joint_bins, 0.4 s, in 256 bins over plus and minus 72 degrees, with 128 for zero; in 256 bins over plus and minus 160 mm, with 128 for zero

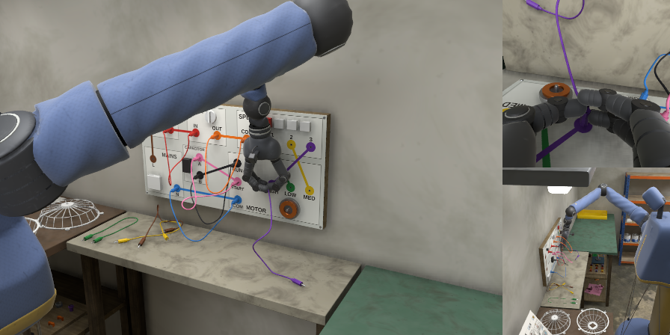R joints 119 38 -126 103 -63 7 56, 838 -267 1026, 21 0 -98, -10 100 -2, 0, tips 0 -11 158, 15 -2 158, -15 13 161. Torso joints 699. Base. Camera -397 -933 1526, 83 48 -29, 50 -87 -1

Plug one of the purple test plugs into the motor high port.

128 128 128 128 128 128 128 0 128 130 126 128 127 127 128 126 127 128 128 128 128
